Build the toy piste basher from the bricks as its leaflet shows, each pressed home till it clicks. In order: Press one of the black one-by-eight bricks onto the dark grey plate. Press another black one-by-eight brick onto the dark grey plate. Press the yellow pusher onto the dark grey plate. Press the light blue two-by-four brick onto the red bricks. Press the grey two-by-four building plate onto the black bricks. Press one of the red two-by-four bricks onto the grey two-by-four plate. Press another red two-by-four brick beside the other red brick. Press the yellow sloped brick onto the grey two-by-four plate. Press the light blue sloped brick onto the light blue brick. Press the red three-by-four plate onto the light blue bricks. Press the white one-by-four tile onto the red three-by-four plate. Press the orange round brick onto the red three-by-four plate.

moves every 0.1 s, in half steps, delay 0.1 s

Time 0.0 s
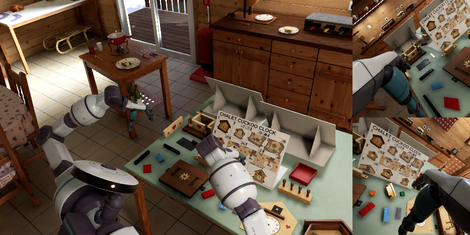C535 R533755512500600500580500560119t521486652i530630654m506630655e550737392 L427753613500600500420499440119t521514652i530370654m506370654e305751592

hold
R500498500 L500498500
R500490500e503506508 L500490500e496490499
R498482500e504510512 L498480500e496476497
R498474498e502502512 L498474498e493464495
R500468498e499492510 L500466498e491452493
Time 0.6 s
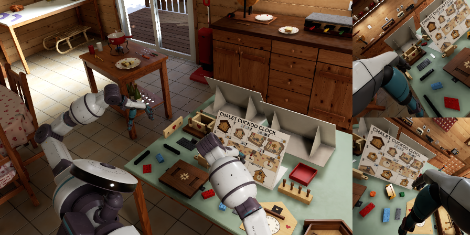C535 R533752512500600500580500560119t521486652i530630654m506630655e551737394 L427750613499600500420499440119t521514652i530370654m506370654e304748592

R500460498e497484508 L500460498e488440489
R500454500e498482512 L500456500e486432488
R500450500e496478513 L500448500e486426486
R500452500e495474511 L500452500e488432487
R500462500e497476506 L500462500e491446491
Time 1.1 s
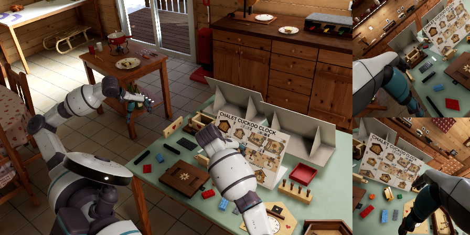C535 R533739512500600500580500560119t521486652i530630654m506630655e550733397 L427738612499600500420499440119t521514652i530370654m506370654e301731589

R500466500500500498500e497474504 L500466500500500498500e491452491
R500464502e496472503 L500464502e491452491
R500460500e497472504 L500460500e493448493
R500456500e497470504 L500458500e495444493
R500458500e497470504 L500454500e495440491
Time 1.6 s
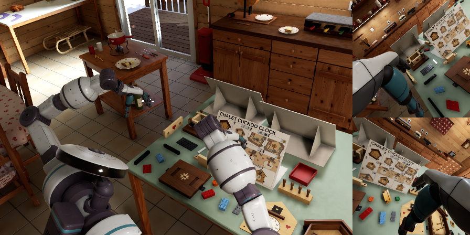C535 R533729512501600501580499560119t521486652i530630654m506630655e549726398 L427728612500600500420500440119t521514652i530370654m506370654e299716586

R500460500e497470504 L500458500e495444493
R500456500e497468504 L500458500e495446493
R500462500e496468503 L500462500e495450495
R500460500e496466501 L500460500e495448493
R500458500e496468503 L500458500e495448493
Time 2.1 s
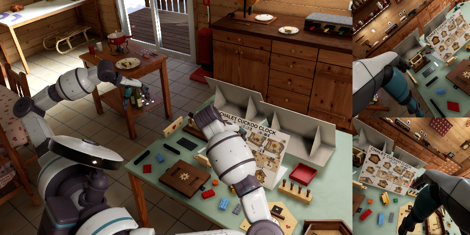C535 R533718512501600500580499560119t521486652i530630654m506630655e548718399 L427717612500600500420500440119t521514652i530370654m506370654e298700584

R500456500e496468503 L500458500e495448493
R500458500e496468503 L500458500e495448493
R498460500e494468501 L500458500e495448493
R498458500e494466501 L500456498e495446493
R500456500e494464501 L500456498e495444493
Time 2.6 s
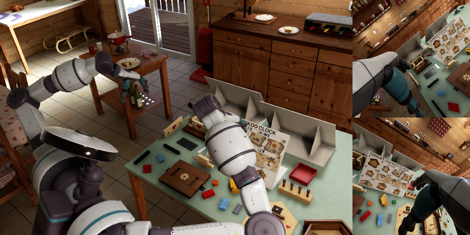C535 R533706512501600501580499560119t521486652i530630654m506630655e547709400 L427705612500600500420500440119t521514652i530370654m506370654e297685582

R500454500e494462499 L500456500502500500500e495444491
R500460500e494466499 L500460500e495448493
R500462498e492466497 L500460500e493448493
R500454498502500500500e492460497 L500456500500500498500e492438489
R500456500e490460497 L498456500e492438489
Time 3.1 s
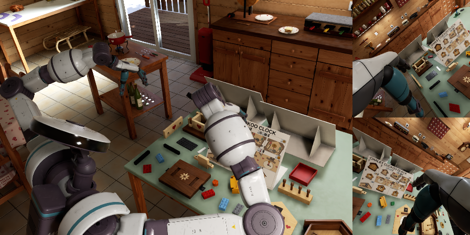C535 R533695512501600501580499560119t521486652i530630654m506630655e545699400 L427694612500600501420501440119t521514652i530370654m506370654e296670580

R498458498e488460498 L498456498e492438489
R498454498500500498500e488458498 L500454498e494432489
R500456500e486460498 L500456500e494430487
R500460500e483462496 L500458500e494430487
R500460500e481460494 L500458500e494428485
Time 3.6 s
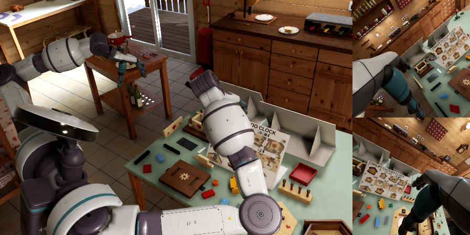C535 R533683512502600501580498560119t521486652i530630654m506630655e542688400 L427682612501600500420501440119t521514652i530370654m506370654e294652576

R500464500e479464495 L500462500e496426484
R502472500e477468493 L500472500e498428484
R502482502500500502500e477476493 L502480502500500500500e500436486
R502492502e484492498 L504490501e503456492
R504504503498500502500e493508505 L504500503498500500500
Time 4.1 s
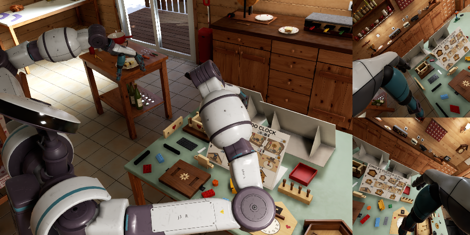C535 R533675512501600501580499560119t521486652i530630654m506630655e536679398 L427674612500600500420500440119t521514652i530370654m506370654e294632572

R504508503e499514508 L504506503
L503498504500500500500
R498492500
hold
hold
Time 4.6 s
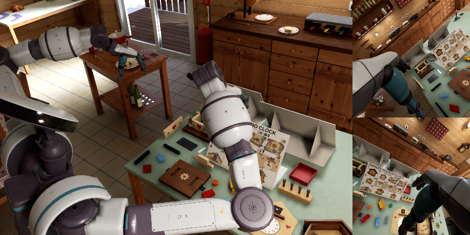C535 R534676513500600500580500560119t521486652i530630654m506630655e535681399 L428675613499600499420499440119t521514652i530370654m506370654e295629572

hold
L498502500
L492508503500498500500
L487514506
L483520508
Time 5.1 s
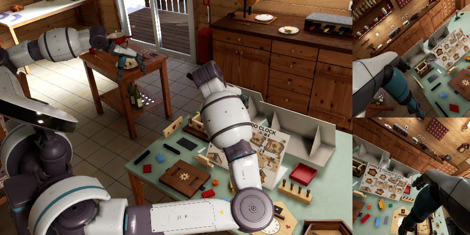C535 R534676512500600500580500560119t521486652i530630654m506630655e535681399 L426676613499600499420499440119t521514652i530370654m506370654e293631572

L479528509498498500500e485542510
L477534507
L475544507498500502500
L476550505498500502500
L480554503498500502500e483570512
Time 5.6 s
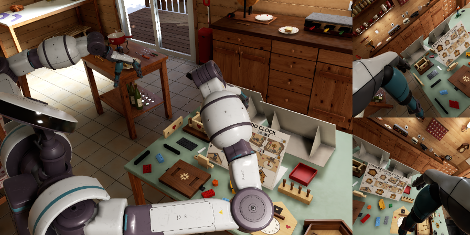C535 R533676512500600500580500560119t521486652i530630654m506630655e535680399 L421686615499600498421498439119t521514652i530370654m506370654e289642574

L484558498496500503500e488576514
L489564495e490582513
L495568491498502502500e498586514
L504568483498504502500e504588514
L511568476496506503500e510588515
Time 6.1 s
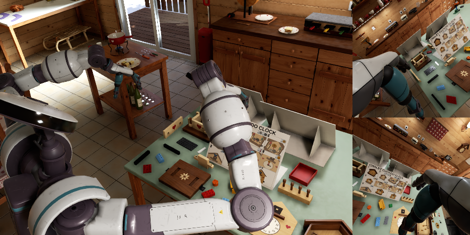C535 R533676512500600500580500560119t521486652i530630654m506630655e535680399 L418704613498600495420495440119t521514652i530370654m506370654e287669579

L519566473498506500500e518590514
L528562468500508500500e524590513
L535558461500510500500e532588514
L541550456500510500500e542588514
L546552453500510500500e548588514
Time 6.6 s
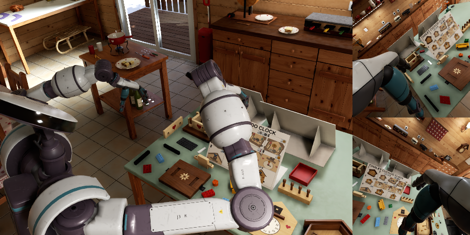C535 R533676512500600500580500560119t521486652i530630654m506630655e535680399 L425719605497600494416494446119t521514652i530370654m506370654e292687582

L550536455502512498500
L552536449502512500500
L552528449502510500500
L550520451504510497500
L546516453504510497500
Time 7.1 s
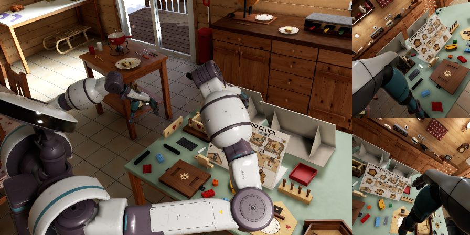C535 R534676512500600500580500560119t521486652i530630654m506630655e535680399 L439729592497600496411496454119t521514652i530370654m506370654e306708585

L542512456504510497500
L539506460504510497500
L532504467504508497500
L525504472502506498500
L519502479
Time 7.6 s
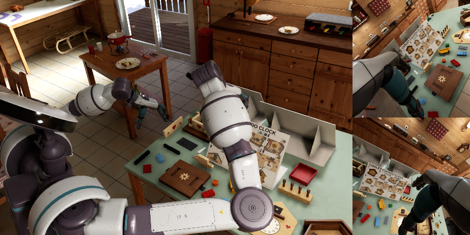C535 R534676512500600500580500560119t521486652i530630654m506630655e535680399 L450731581499600500407499462119t521514652i530370654m506370654e320720586

L512500486500502498500
hold
hold
hold
L500500500
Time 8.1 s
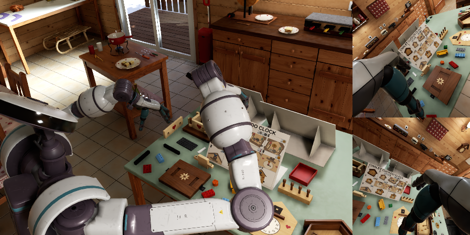C535 R533676512500600500580500560119t521486652i530630654m506630655e535680399 L451731579500600500407500463119t521514652i530370654m506370654e322721586

Li501500500
Li502500500m502500500
Li503500500m503500500
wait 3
Li501500500
hold
L496506503502502500500t500497501i500506501m500503500
L491516509t500494501i500510501m500507500
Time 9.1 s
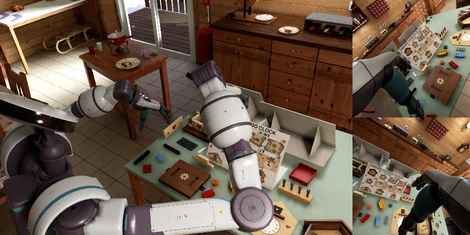C535 R533676512500600500580500560119t521486652i530630654m506630655e535680399 L451731579500600499407500463119t521514652i534371654m509370654e322721586

L486530516500508500500t500491501i500511500m500510500
L479542523500516500500t500490501i500510500m500511500
L474554532500524500500t500489500i500510500m500511500
L469564537500530500500t500489500i500510500m500511500
L465572541500534500500t500490500i500511500m500511500
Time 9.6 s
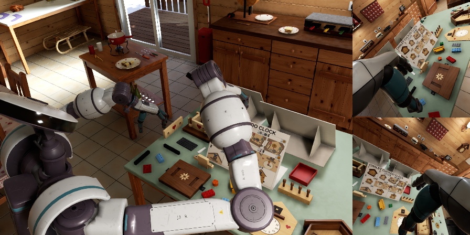C535 R534676512500600500580500560119t521486652i530630654m506630655e535680399 L447741584500600500403500474095t522501654i533387655m509384654e312718584

L463574541500534500500t500490500i500511500m500511500
L465574543500534500500t500489500i500511500m500511500
L465574543500534500500t500490500i500511500m500511500
L465574543500534500500t500491500i500511500m500511500
L465574541500534500500t500491500i500511500m500511500
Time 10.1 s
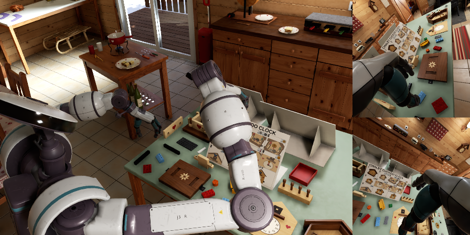C535 R533676512500600500580500560119t521486652i530630654m506630655e535680399 L437760595500600501400500506061t522484653i533404655m509401655e300713581

L463576541500534500500t500491500i500506500m500511500
L463576541500534500500t500490500i500505500m500505500
L465576541500534502500t500490500i500504500m500505500
L467574541500534502500t500498499
L473570536500532502500t501488497i499509498m500509498
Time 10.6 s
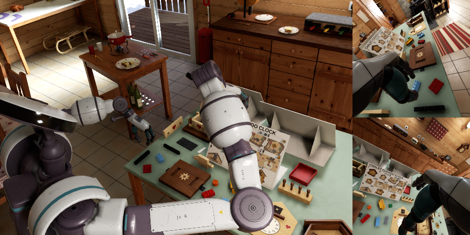C535 R533676512500600500580500560119t521486652i530630654m506630655e535680399 L427781606500600500407500537035t522470654i533416655m509414655e300719578

L476564530502528502500t500498500i500501500m500502500
L481556523502524502500t500494499i500502499m500502499
L486548516502518502500t501486497i500505499m500506498
L491540511500512502500t499502501i500498501m500498501
L497532504
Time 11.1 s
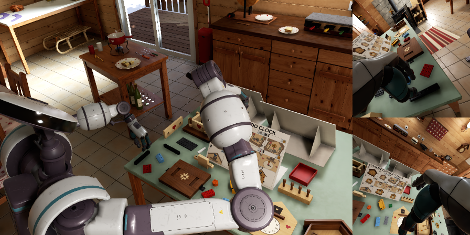C535 R533676512500600500580500560119t521486652i530630654m506630655e535680399 L421798613500600500420500560013t522457651i533424653m509423653e307730577

L500520502
L500510498502500500500
hold
hold
hold
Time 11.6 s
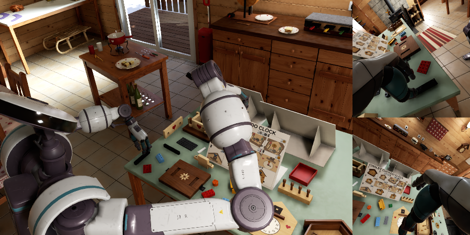C535 R533676512500600500580500560119t521486652i530630654m506630655e535680399 L421802613500600501421500561027t521466653i533419655m509418655e308731576

L498510498
L496522497
L493532495
L494536497
L496536499
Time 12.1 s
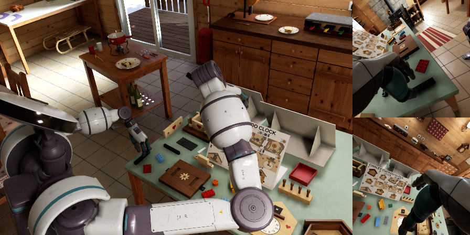C535 R534676512500600500580500560119t521486652i530630654m506630655e535680399 L420806612500600501421500561027t521466653i533419655m509418655e308732575

L498534498
L500526500
L502518500
L500510500
hold
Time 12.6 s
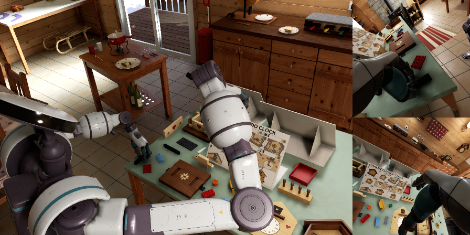C535 R534676512500600500580500560119t521486652i530630654m506630655e535680399 L419814612500600500421500561027t521466653i533419655m509418655e309736574

hold
Lt500497500i500503500m500502500
Lt500494500i500506500m500506500
L500500500498500500500i500506500
Lt500494500i500507500m500506500
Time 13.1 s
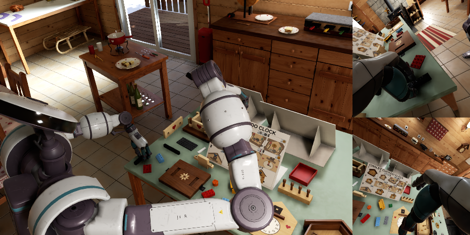C535 R533676512500600500580500560119t521486652i530630654m506630655e535680399 L419814612500600501421500561023t521464654i533421655m509420655e309736574

Lt500495500i500507500m500506500
Lt500495500i500507500m500506500
Lt500500499i500501499m500503499
Lt501490497i499505498m500503498
Lt502481494i499509496m500506496
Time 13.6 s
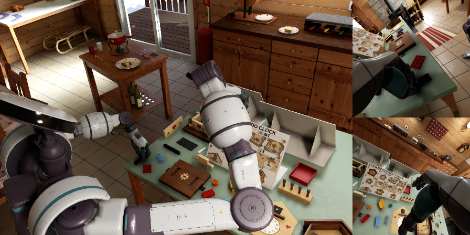C535 R533676512500600500580500560119t521486652i530630654m506630655e535680399 L419814612500600500421500561012t521460654i534428656m509427655e309736574

Lt503476492i498512496m500509496
hold
Lm499510496
hold
hold
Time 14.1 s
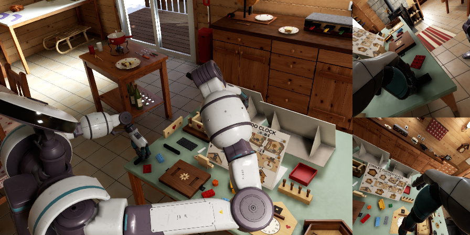C535 R533676512500600500580500560119t521486652i530630654m506630655e535680399 L419814612500600500421500561010t521458653i534428655m510427655e309736574

L502486502500498500500
L506472503500494500500
L517462510500486500500
L532464514500478498500
L549464522500470498500
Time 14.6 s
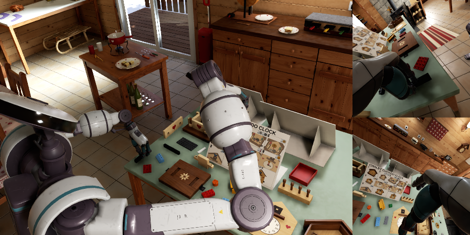C535 R533676512500600500580500560119t521486652i530630654m506630655e535680399 L421809613500600500418500557010t521458653i534428655m509427655e309735575

L560466528500466498500
L567468531500464498500
L569472531500464498500
L569474531500464498500
L569474533502464498500
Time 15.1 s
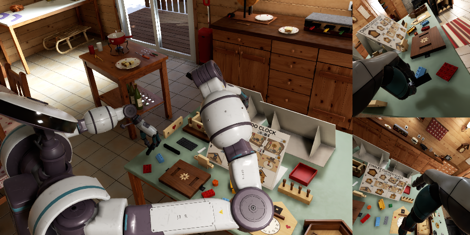C535 R534676512500600500580500560119t521486652i530630654m506630655e535680399 L437801620501600499404501529010t521458653i534428655m509427655e316736577

L571474533502464498500e542506511
L571476531502462498500
L569476533502462498500
L569476533502464498500
L569474533502464498500
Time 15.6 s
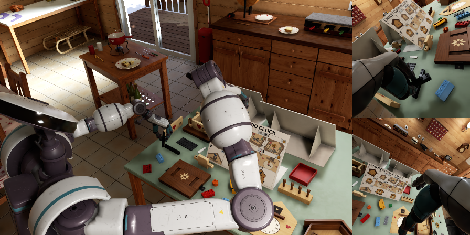C535 R534676512500600500580500560119t521486652i530630654m506630655e535681399 L455794629501600499400501495010t521458653i534428655m509427655e329739579

L571476531502462498500
L573478533502462498500
L573482535504464497500
L571494535504464499500
L569508533504464499500
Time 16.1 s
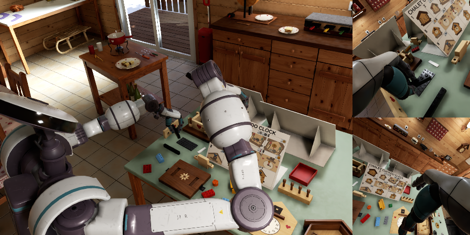C535 R533676512500600500580500560119t521486652i530630654m506630655e535680399 L476788639503600500409503459010t521458653i534428655m509427655e351743580

L562528528502464500500
L551546521502464500500
L532558514504466499500
L515562508504470499500
L503556504504476499500
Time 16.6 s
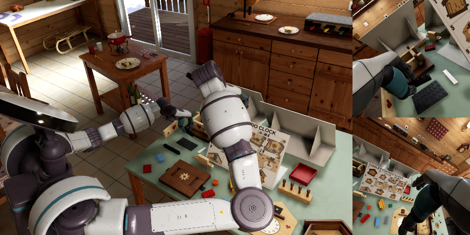C535 R534676512500600500580500560119t521486652i530630654m506630655e535680399 L489796645503600501424503435010t521458653i534428655m509427655e365747576

L500548500504482499500
L500538498
L500532498
L498520500
L498508500
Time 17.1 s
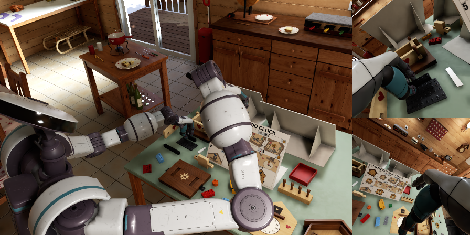C535 R533676512500600500580500560119t521486652i530630654m506630655e535680399 L490808645503600504434504425010t521458653i534428655m509427655e368753571

hold
hold
L498506502
L496510503500502500500
L496512503
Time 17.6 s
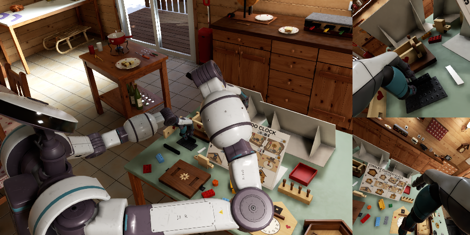C535 R533676512500600500580500560119t521486652i530630654m506630655e535680399 L489810645503600504433505426010t521458653i534428655m509427655e368753571

L498510502
L498506500
hold
L500500500
hold
hold
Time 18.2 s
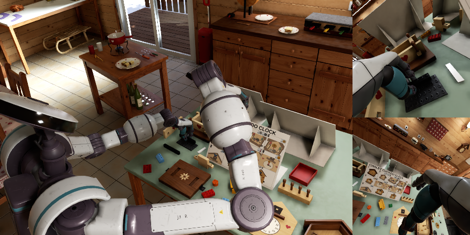C535 R533676512500600500580500560119t521486652i530630654m506630655e535680399 L489811645503600504433505426010t521458653i534428655m509427655e368753571

hold
L502500500t504479493m499510495
L502502500
hold
L500504500
L500504500
L500506500
